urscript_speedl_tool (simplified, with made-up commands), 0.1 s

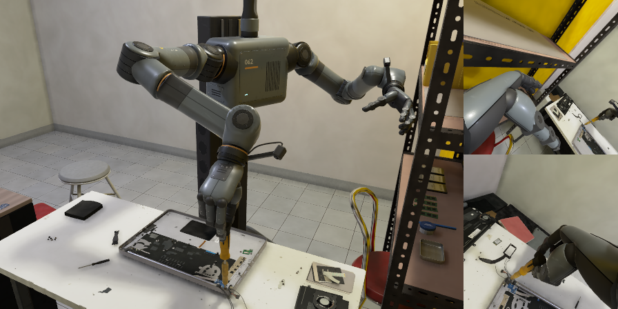R -16 414 604, -4 100 -6, -47 -7 -88, 7, tips 16 29 123, 25 60 125, 6 45 63, -14 43 56. L 449 287 1007, -76 38 -52, -60 -12 79, 96, tips 17 13 122, 29 -106 124, 6 -107 125, -18 -107 121. Camera 582, 0 38 92, 100 -1 0

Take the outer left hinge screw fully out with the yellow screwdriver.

right: speedl(in_tool([0.005, 0.012, 0.001, 0.01, 0.15, -1.87]), a=5)
right: rq_move(255)
right: set_thumb([0.000, 0.000, 0.000])
right: set_index([0.000, 0.000, 0.000])
right: set_middle([0.000, 0.000, 0.000])
right: set_ring([0.000, 0.000, 0.000])
left: speedl(in_tool([0.000, 0.000, 0.000, 0.00, 0.00, 0.00]), a=5)
left: rq_move(0)
left: set_thumb([0.000, 0.000, 0.000])
left: set_index([0.000, 0.000, 0.000])
left: set_middle([0.000, 0.000, 0.000])
left: set_ring([0.000, 0.000, 0.000])
